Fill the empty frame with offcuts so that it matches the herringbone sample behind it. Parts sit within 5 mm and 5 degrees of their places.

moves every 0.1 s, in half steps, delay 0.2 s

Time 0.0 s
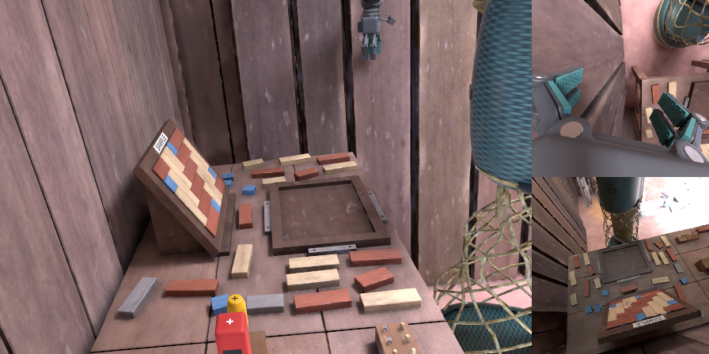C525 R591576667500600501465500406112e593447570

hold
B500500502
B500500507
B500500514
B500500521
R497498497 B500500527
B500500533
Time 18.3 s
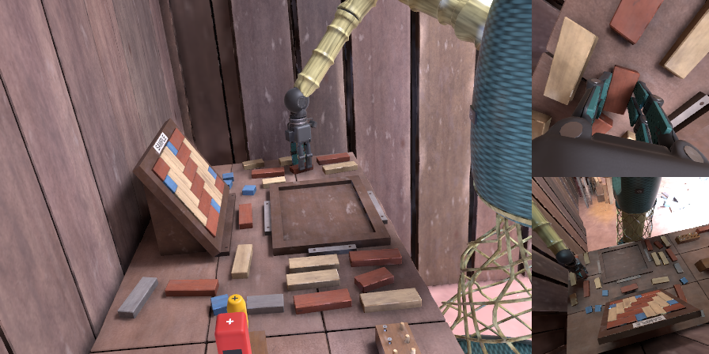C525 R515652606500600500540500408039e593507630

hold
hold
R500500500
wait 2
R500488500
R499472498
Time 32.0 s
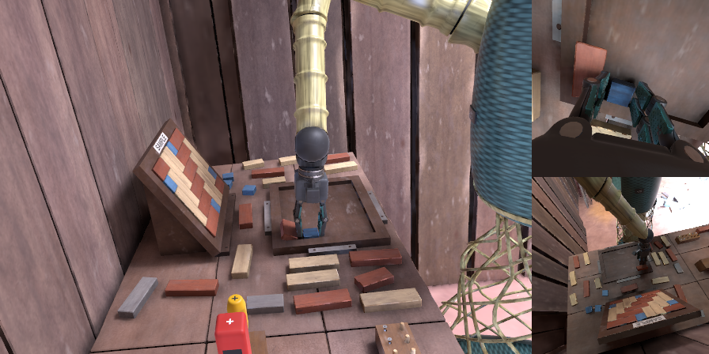C525 R513649489488599500599512502046e537497561

R478504500501500502500
R487504499
hold
hold
hold
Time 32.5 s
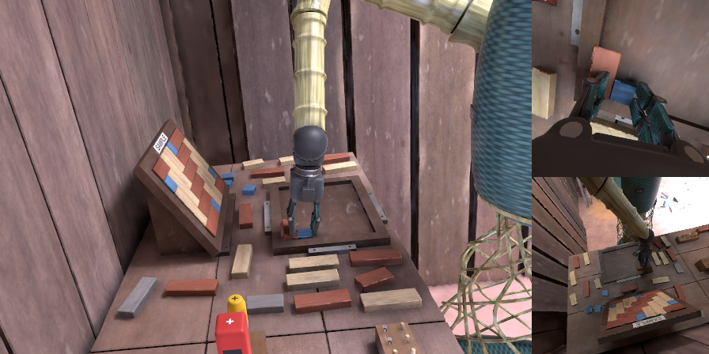C525 R508648489485599500599515502046e537496560

R503496501
R503488501500500500506
R492472497
R477462490500500500512
R444472479500502496500e498506501
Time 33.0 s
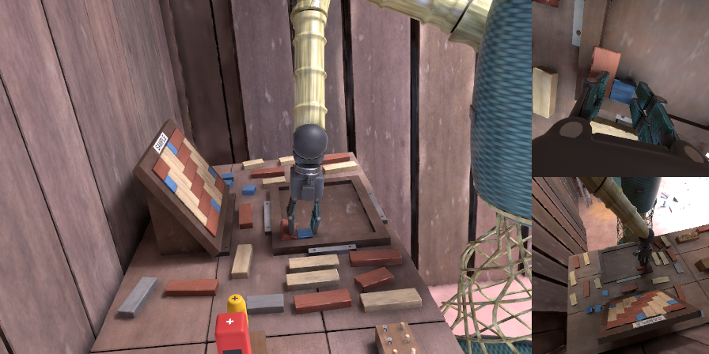C525 R508647489486599499599514502051e538495560

R415490469501504491505e481536497
R401500466500506489500e473554491
R398502465500506489500e470556484
R401500466499506492500e469562482
R405502466499506492500e471560475
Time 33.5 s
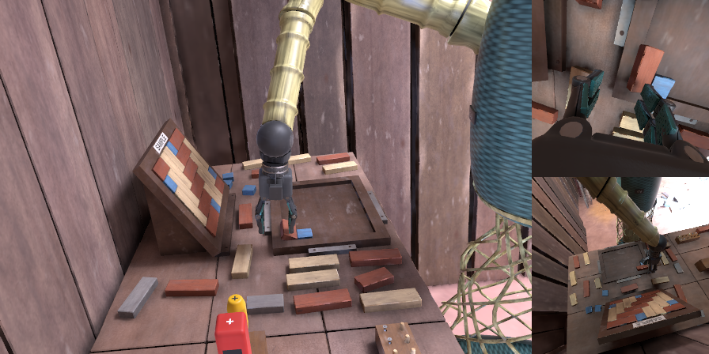C525 R488642482492600500600508498064e536499559

R424512472500504494500e473554470
R446516478500504496500e479544474
R474512489
R494508496
hold
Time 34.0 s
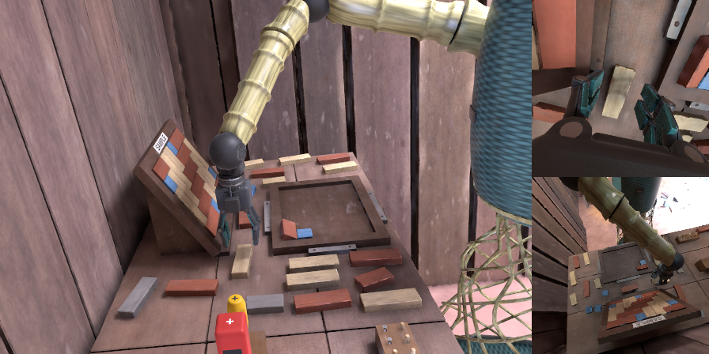C525 R468644475501600500600499494064e528515553

R501500502500500500500
hold
R500500500
hold
hold
R502520499500502500488
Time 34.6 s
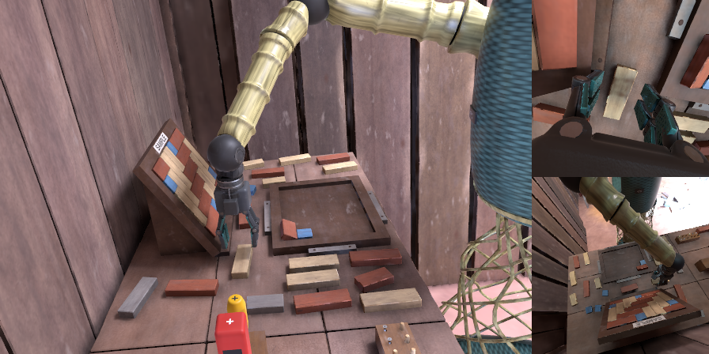C525 R467645475500600500600500494064e527516552

R506538498
R504538499
R502526499
R502514499
hold
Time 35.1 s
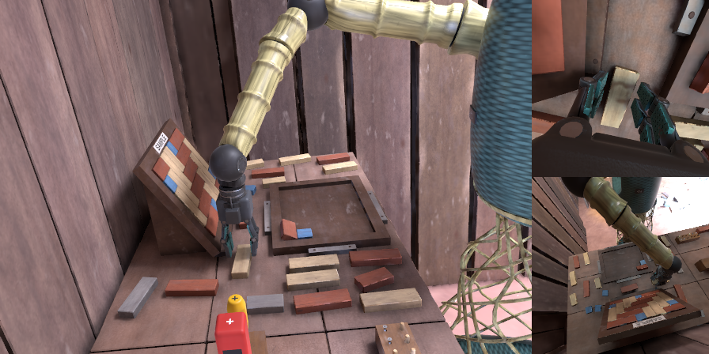C525 R468651475500600500600500493052e526520550

hold
R500498500500500500460
R500498500500500500460
R500500500500500500460
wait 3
R500498500501500502460
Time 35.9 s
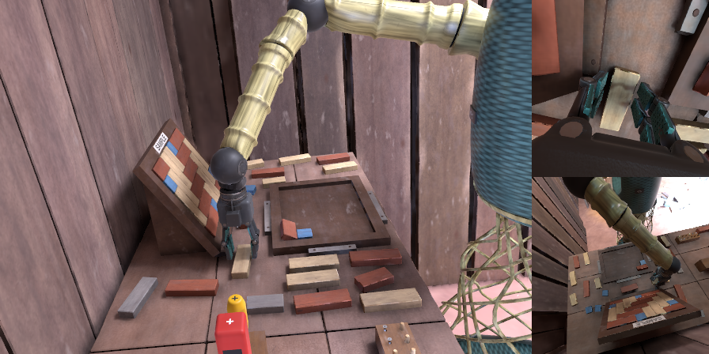C525 R468653475500600500600500493052e526521550

hold
R501498497500500500500
hold
R500500500
hold
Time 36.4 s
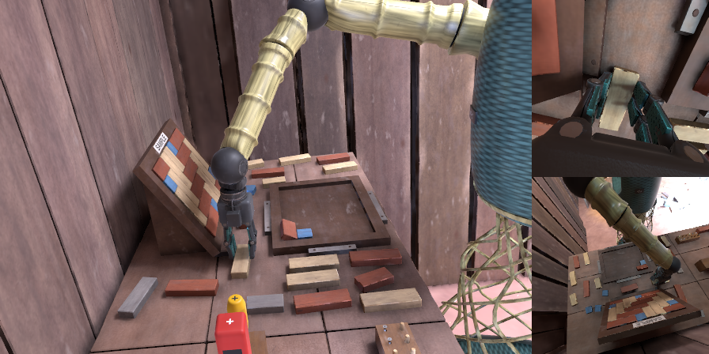C525 R468652475500600500600500493039e526520550

hold
R500488500e503496507
R500474500e506486510
R503458501500504500500e508476510
R509450501500508500500
R523454504500518500500
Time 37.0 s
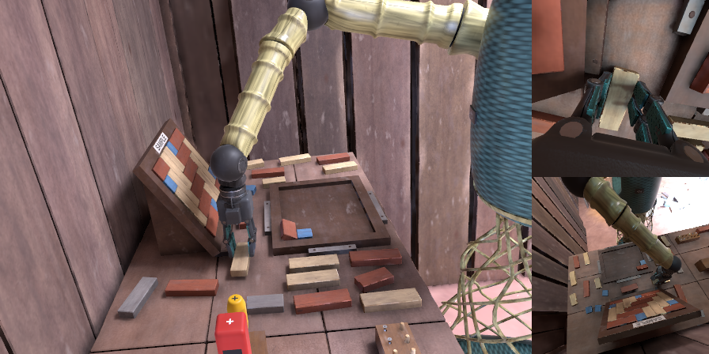C525 R468650475500600500600500493039e526519551

R540464508500528500500
R550480513500534500500
R555492513501536497500e516462507
R556498512501536497500e513470506
R556500512499536498500
